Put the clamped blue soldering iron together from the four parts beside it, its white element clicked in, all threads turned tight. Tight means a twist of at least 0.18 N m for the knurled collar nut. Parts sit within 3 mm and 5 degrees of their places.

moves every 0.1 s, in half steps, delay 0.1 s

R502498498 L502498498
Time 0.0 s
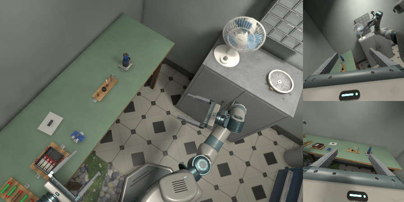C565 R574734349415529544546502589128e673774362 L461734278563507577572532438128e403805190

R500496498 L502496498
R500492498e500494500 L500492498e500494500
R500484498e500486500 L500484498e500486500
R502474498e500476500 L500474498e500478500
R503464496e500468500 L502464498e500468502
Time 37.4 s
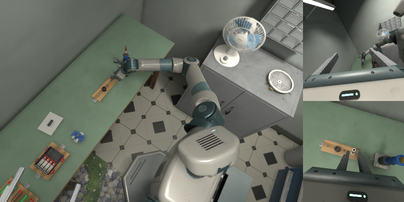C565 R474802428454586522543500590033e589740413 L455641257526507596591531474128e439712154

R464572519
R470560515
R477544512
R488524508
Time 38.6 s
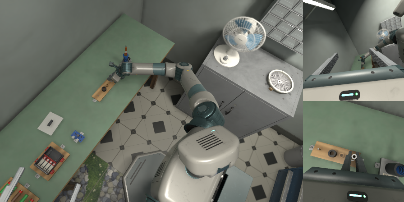C565 R467815431453586522543500590015e583746409 L455641258526507596591531474128e439712154

hold
R503498499
hold
R503490499
R502476501
R502448501
R502418501
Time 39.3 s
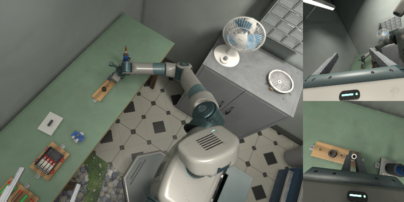C565 R467813431453586522543500590015e583745410 L455641258526507596591531474128e439712154

R505384504
R509356510
R516338518e508426538
R522328529e511418540
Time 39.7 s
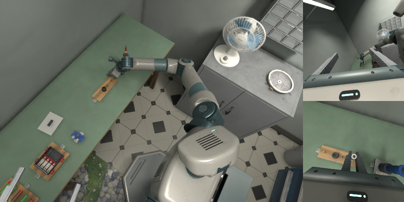C565 R467793432453585523543500590015e584737414 L455641258526507596591531474128e439712154

R530330541
R538332553
R546340565
R556348578
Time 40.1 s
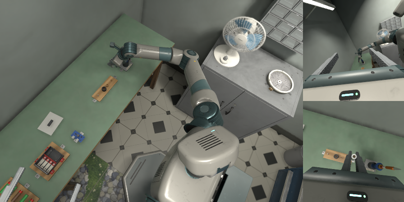C565 R472770439453586522543500590015e588724420 L455641258526507596591531474128e439712154

R564364590
R573380603
R574414606
R572454601
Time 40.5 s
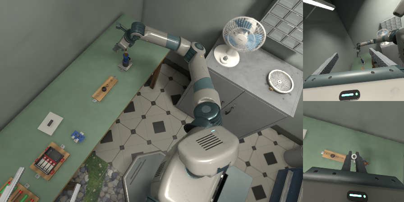C565 R483748455453586522543500590015e594714423 L455641258526507596591531474128e439712154

R558504583
R543546562
R527572538
R516574520
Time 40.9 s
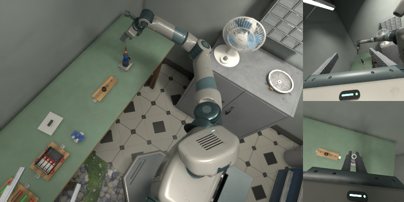C565 R490751467453586522543500590015e599713422 L456641258526507596591531474128e439712154

R508564506
R504552500
R503538497
hold
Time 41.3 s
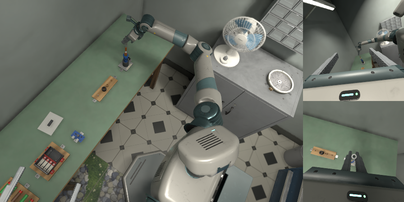C565 R491760468453586522543500590015e601716421 L455641258526507596591531474128e439712154

hold
hold
hold
hold
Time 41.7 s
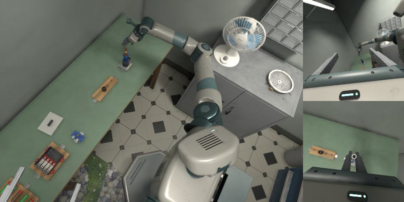C565 R491762468453586522543500590015e601717421 L455641258526507596591531474128e439712154

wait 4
R501498498
R501500498
R499504497
R501508498
R501510498
R503512499
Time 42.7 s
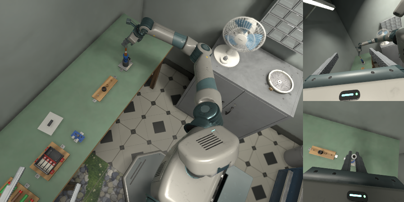C565 R491764468453586522543500590015e601717421 L455641258526507596591531474128e439712154

R503512499
R503512499
R501512498
R501512498
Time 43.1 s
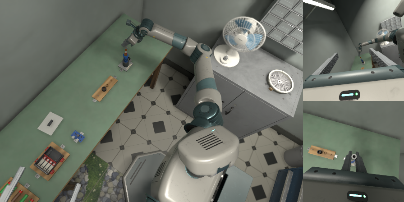C565 R491766468453586522543500590015e601718421 L455641258526507596591531474128e439712154

R501514498
R503514499
R503514499
R503514499
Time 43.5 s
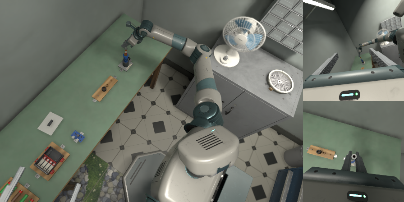C565 R491768468453586522543500590015e601719421 L455641258526507596591531474128e439712154

R503512499
R501512498
R501512498
R501512498
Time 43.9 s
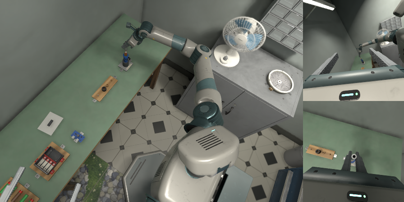C565 R491771468453586522543500590015e601720420 L455641258526507596591531474128e439712154

R503512499
R503512499
R503514497
R502514496
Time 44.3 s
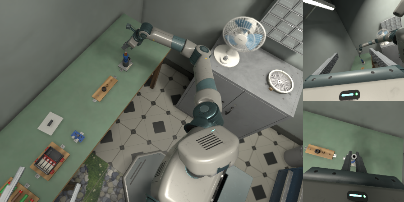C565 R491773468453586522543500590015e601721420 L455641258526507596591531474128e439712154

R502514496
R501514498
R501512498
R501512498
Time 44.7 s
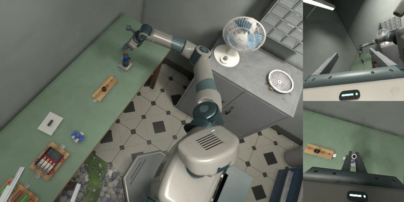C565 R491776468453586522543500590015e601722420 L455641258526507596591531474128e439712154

R501512498
R503514499
R503514499
R503514499
